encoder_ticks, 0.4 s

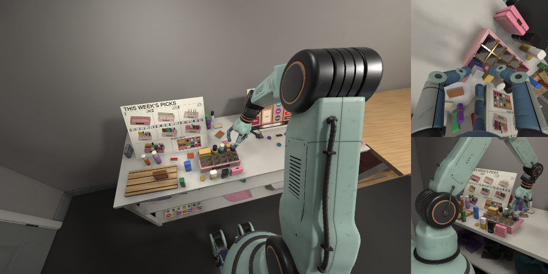R joints 15 28 100 19 54 -122, 446 -71 106, -9 25 -96, -6 96 26, 37, tips 0 -26 146, 23 13 147, -23 13 147. Torso joints 249. Base. Camera 48 191 693, 62 -16 -77, -25 -97 0
2224,2361,3186,2261,2667,660,37,0,-26,146,23,13,147,-23,13,147,249,0,0,2048

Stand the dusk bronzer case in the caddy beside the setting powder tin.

2224,2356,3184,2259,2675,662,37,0,-27,146,23,13,147,-24,14,147,249,0,0,2048
